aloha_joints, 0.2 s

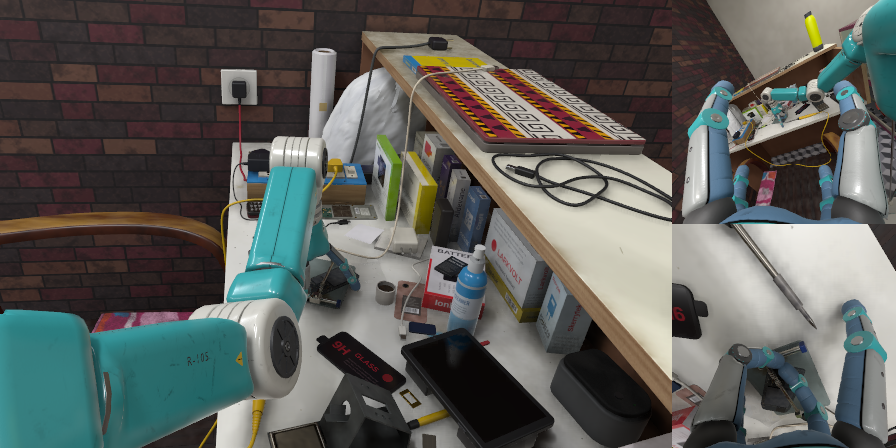R joints 43 35 13 63 18 -110 -12, 528 -523 17, -1 -7 -100, 100 -4 0, 0, tips 0 -9 114, 79 0 120, 0 2 110, -79 0 120. L joints 37 45 -15 137 -82 46 -85, 339 61 326, 8 -99 -7, -95 -10 31, 126, tips 0 73 123, 73 0 123, 0 -73 123, -73 0 123. Torso joints 363. Camera -131 -443 528, 85 -16 -51, -14 -99 7
[0.651, 0.793, -0.257, 2.386, -1.430, 0.803, -1.492, 1.00, 0.000, 0.073, 0.123, 0.073, 0.000, 0.123, 0.000, -0.073, 0.123, -0.073, 0.000, 0.123, 0.755, 0.603, 0.223, 1.105, 0.314, -1.924, -0.214, 0.00, 0.000, -0.009, 0.114, 0.079, 0.000, 0.120, 0.000, 0.002, 0.110, -0.079, 0.000, 0.120, 0.363]

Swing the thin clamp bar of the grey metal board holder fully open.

[0.652, 0.792, -0.258, 2.385, -1.431, 0.803, -1.491, 1.00, 0.000, 0.073, 0.123, 0.073, 0.000, 0.123, 0.000, -0.073, 0.123, -0.073, 0.000, 0.123, 0.755, 0.603, 0.223, 1.101, 0.314, -1.921, -0.215, 0.44, 0.000, -0.046, 0.124, 0.090, 0.000, 0.113, 0.000, 0.043, 0.124, -0.092, 0.000, 0.112, 0.363]
